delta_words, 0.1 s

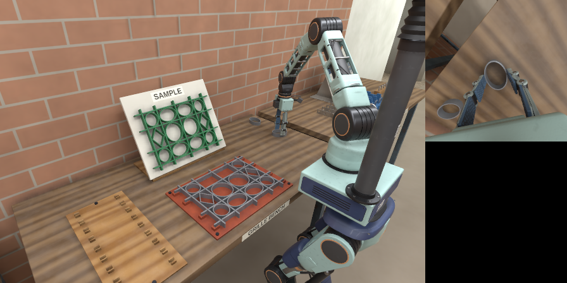R 365 615 1281, 0 100 1, 20 1 -98, 57. Base. Camera 650, 0 48 88, 100 0 0

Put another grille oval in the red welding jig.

R up 8 close 9 B500500500
